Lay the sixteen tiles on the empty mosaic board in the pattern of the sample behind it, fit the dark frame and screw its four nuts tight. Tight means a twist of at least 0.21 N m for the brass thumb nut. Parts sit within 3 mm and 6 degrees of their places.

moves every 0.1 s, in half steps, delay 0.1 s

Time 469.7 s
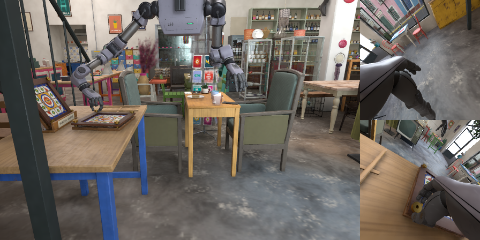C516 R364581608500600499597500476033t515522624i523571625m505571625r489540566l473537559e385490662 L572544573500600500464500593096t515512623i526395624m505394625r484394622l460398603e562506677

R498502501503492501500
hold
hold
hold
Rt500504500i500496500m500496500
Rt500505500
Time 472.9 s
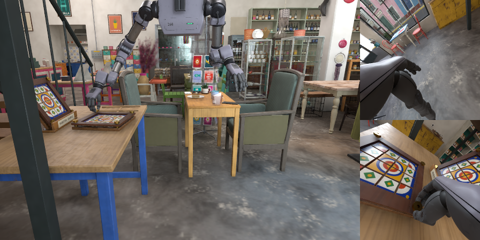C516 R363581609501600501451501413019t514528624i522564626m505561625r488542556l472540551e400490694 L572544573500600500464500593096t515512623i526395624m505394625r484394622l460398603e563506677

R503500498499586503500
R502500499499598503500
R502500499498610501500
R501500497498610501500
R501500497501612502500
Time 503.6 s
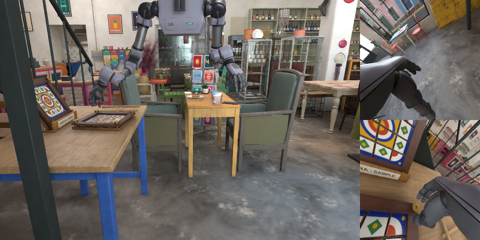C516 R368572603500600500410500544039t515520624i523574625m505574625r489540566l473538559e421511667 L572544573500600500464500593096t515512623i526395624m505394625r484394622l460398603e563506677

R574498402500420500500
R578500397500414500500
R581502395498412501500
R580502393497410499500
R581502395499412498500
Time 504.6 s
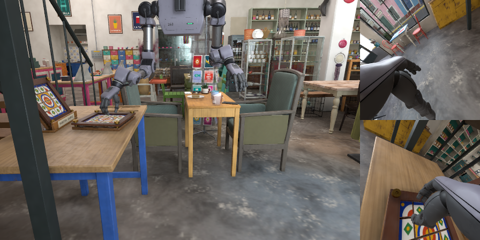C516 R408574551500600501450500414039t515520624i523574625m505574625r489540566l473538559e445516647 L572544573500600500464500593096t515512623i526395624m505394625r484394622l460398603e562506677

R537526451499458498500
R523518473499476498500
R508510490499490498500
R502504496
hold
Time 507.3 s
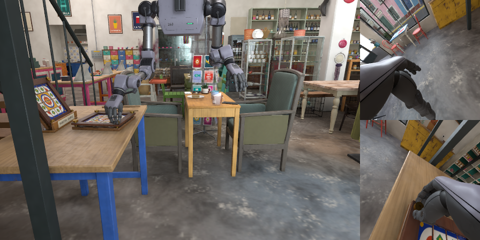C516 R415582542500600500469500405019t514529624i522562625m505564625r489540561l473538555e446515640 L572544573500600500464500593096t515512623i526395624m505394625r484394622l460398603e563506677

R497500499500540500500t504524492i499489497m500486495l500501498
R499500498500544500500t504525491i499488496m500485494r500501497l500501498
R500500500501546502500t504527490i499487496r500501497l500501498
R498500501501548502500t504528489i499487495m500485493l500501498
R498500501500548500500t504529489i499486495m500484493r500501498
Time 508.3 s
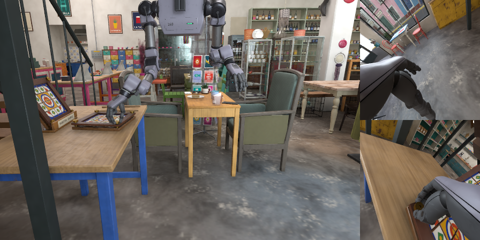C516 R415582542500600500416500446018t513530624i522561625m505564625r488542556l472540551e454513632 L572544573500600500464500593096t515512623i526395624m505394625r484394622l460398603e562506677

R499500503500506500500
Rt506529488m500483492r500501500
R499500503502502499500
hold
hold
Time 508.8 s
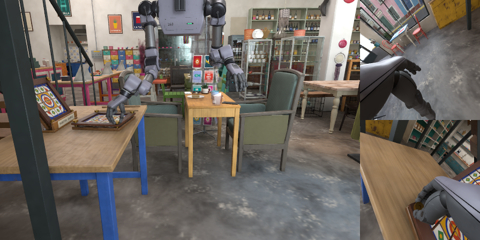C516 R415582542500600500414500449018t514530624i522561625m505564625r488543556l472540551e454513631 L572544573500600500464500593096t515512623i526395624m505394625r484394622l460398603e563506677

R501500502500508500500
R499500503500516500500
R499500503500526500500
R499500503500534500500
R501500502500538500500
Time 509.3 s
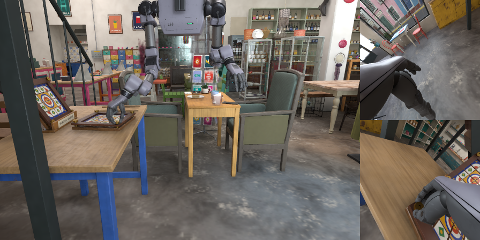C516 R415582542499600500407499464018t515530624i522561625m505564625r488543556l472540551e455512628 L572544573500600500464500593096t515512623i526395624m505394625r484394622l460398603e563506677

R501500502502534499500
R501500502502524499500
R502500503502514499500
R502500503500508500500
R501500504502506499500
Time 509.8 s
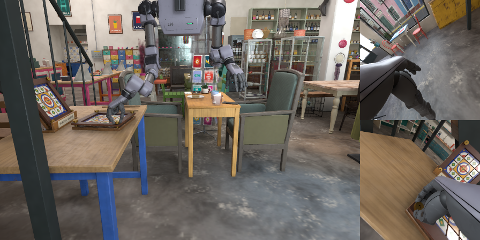C516 R414582541499600500402499481018t513530624i522561625m505565626r488543556l472540551e455510623 L572544573500600500464500593096t515512623i526395624m505394625r484394622l460398603e563506677

R501500504502506499500
hold
hold
R502500503500508500500
R502500503500518500500t508529489
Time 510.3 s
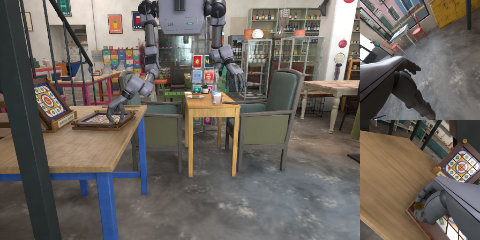C516 R414582541499600500401499485018t513530624i522561625m505565626r488543556l472540551e455510622 L572544573500600500464500593096t515512623i526395624m505394625r484394622l460398603e563506677

R501500504501528497500
R501500504501532497500
R502500503502526499500
R502500503502516499500
R502500503502508499500
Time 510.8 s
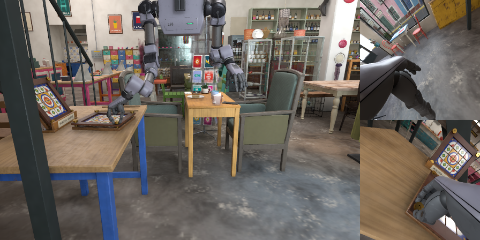C516 R414582542500600500400500506018t514530624i522561625m505565625r488543556l472540551e455507616 L572544573500600500464500593096t515512623i526395624m505394625r484394622l460398603e563506677

R502500503500506500500
R502500503500506500500
hold
hold
Rt506522492i499489496m500486494
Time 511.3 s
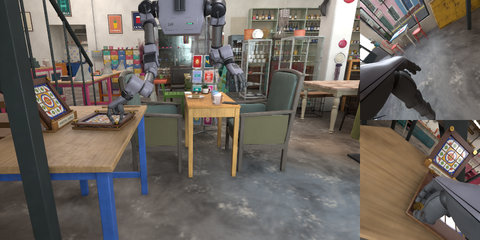C516 R414582542499600500400499509019t514529624i522562625m505565626r488543556l472540551e455507615 L572544573500600500464500593096t515512623i526395624m505394625r484394622l460398603e563506677

Rt502508498i500496499m500495498
Rt500499500i500501500m500501500
hold
Rt501500500i500501500
Rt501500500m500501500
Rt500498500i500502500m500503500
Rt500494499i501507499m500507499r500499503l500499502
Rt501491499i501511499m500508499r500498506l501498505
Rt501494500i501510499m500505499r500497507l501498506
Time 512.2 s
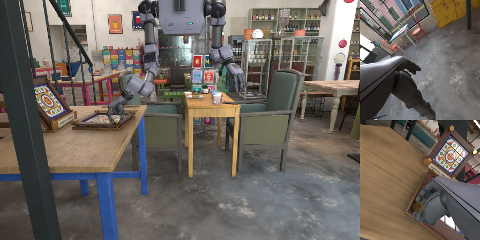C516 R414582542500600500400500509031t514524624i522568625m505571625r488542557l472540552e455507616 L572544573500600500464500593096t515512623i526395624m505394625r484394622l460398603e563506677

Ri500504500m500501500r500498506l500499505
Rr500499504l500500504
Ri500498501r500500503l500500502
hold
R500496500
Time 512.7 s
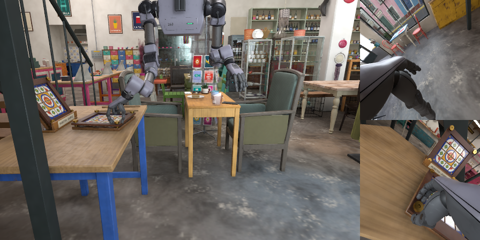C516 R414582542500600500400500509040t515519624i523574625m505574625r489540565l473538559e455507616 L572544573500600500464500593096t515512623i526395624m505394625r484394622l460398603e563506677

R497488499500498500500
R491476501500492500500
R469456504500476500500
R443438509502456499500
R409436515502430499500
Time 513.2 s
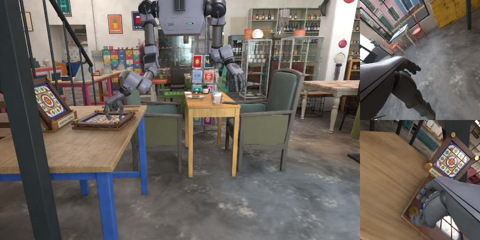C516 R409573543500600500400500493039t515519624i523574626m505574625r489540566l473538559e453510623 L572544573500600500464500593096t515512623i526395624m505394625r484394622l460398603e563506677

R385444519500410500500
R370464522498398501500
R371484519500396500500
R376510516499400498500
R380530515499404498500
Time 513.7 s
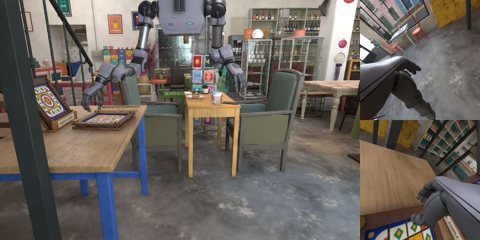C516 R378566547500600501440501420039t515520624i523574626m505574625r489540566l473538559e422512642 L572544573500600500464500593096t515512623i526395624m505394625r484394622l460398603e563506677

R391546517499414498500
R408552513499428498500
R427548510497446499500
R452530508497468499500
R476518507499482498500
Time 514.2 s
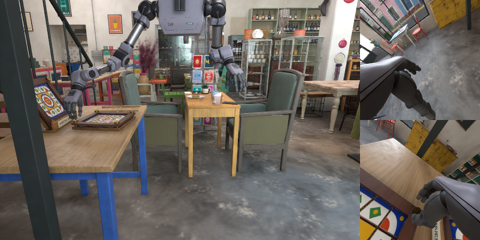C516 R357577550500600500493500400039t515520624i523574626m505574625r489540566l473538559e401501636 L572544573500600500464500593096t515512623i526395624m505394625r484394622l460398603e563506677

R491508501500492500500
R497502499
hold
hold
hold
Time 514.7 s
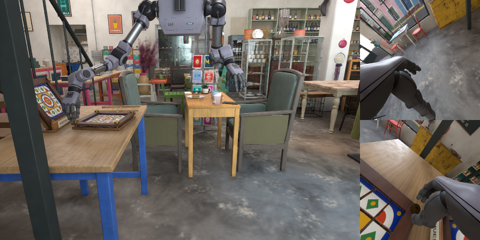C516 R356578550500600500497500400039t515520624i523574626m505574625r489540566l473538559e400500634 L572544573500600500464500593096t515512623i526395624m505394625r484394622l460398603e563506677

hold
R501512502t500503500i500496500m500497500
R502522503t500505500i499494500m500495500
R501518502
R500508500t500504500i499494500m500495500
Rt500504500i499494500m500495500
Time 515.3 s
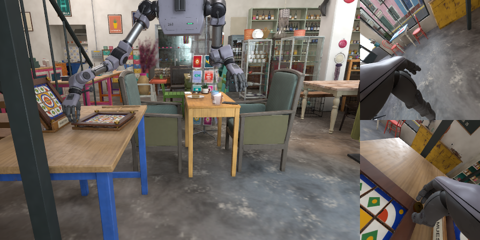C516 R356581551500600500497500400030t515524624i522568626m505569625r489540566l473538559e401500632 L572544573500600500464500593096t515512623i526395624m505394625r484394622l460398603e563506677

Ri499494500
Rt500504500i499494500m500495500
Rt500504500i500499499m500495500
Rt500499500m500498500
Rt501511497i499492497m500496498r500500499
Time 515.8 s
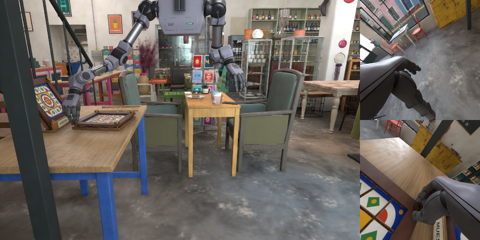C516 R356581550500600500497500400022t515527625i522563626m505564626r489540566l473538559e401500632 L572544573500600500464500593096t515512623i526395624m505394625r484394622l460398603e563506677

Rt502522493i499486496m500491495r500500497l500500497
Rt502523493
Rt502521493m500491496r500500497
R498500501500502500500r500500497l500500498
R498502501500512500500i499487496l500500498
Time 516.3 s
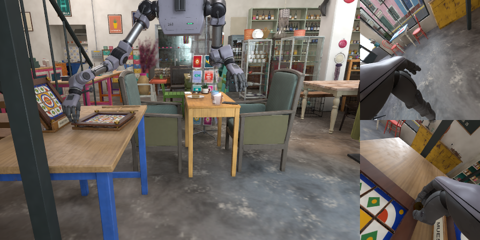C516 R356582551500600500496500400019t515529624i522562625m505563625r489540562l473538556e401500632 L572544573500600500464500593096t515512623i526395624m505394625r484394622l460398603e563506677

R498502501500526500500t502521493m500490496r500500497l500500498
R498500501500546500500t502523492i499486495r500501497l500501498
R498500501500562500500t503526491i499485495m500488495l500501498
R498500501501568502500t504529489i499483494m500486494r500501498l500501498
R498500501501570502500r500501498l500501498
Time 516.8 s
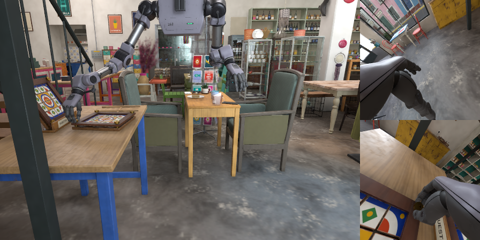C516 R356582550501600500462500408018t514529624i522561625m505563625r488541558l473539553e408505636 L572544573500600500464500593096t515512623i526395624m505394625r484394622l460398603e563506677

R498502501501572502500
R499502503501572502500r500501499l500501499
R499500503501568502500
R499500503501560502500
R499502503501542502500
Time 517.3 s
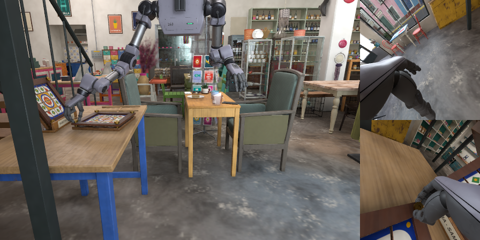C516 R356582550501600500416500446018t514529624i522561626m505563625r488542556l472540551e416507629 L572544573500600500464500593096t515512623i526395624m505394625r484394622l460398603e562506677

R501502504501524502500
R501500504501512502500
R501502504502508499500
hold
R501502504502504499500
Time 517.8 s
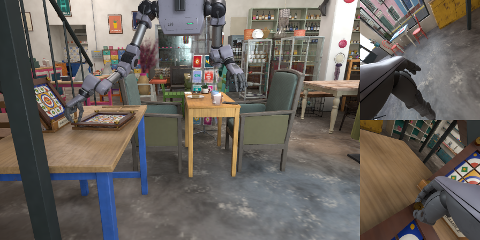C516 R356582550500600499408500462018t514530624i522561626m505563625r488542556l472540551e418507627 L572544573500600500464500593096t515512623i526395624m505394625r484394622l460398603e563506677

hold
hold
R501500504502508499500
R501500504502518499500
R501502504500530500500
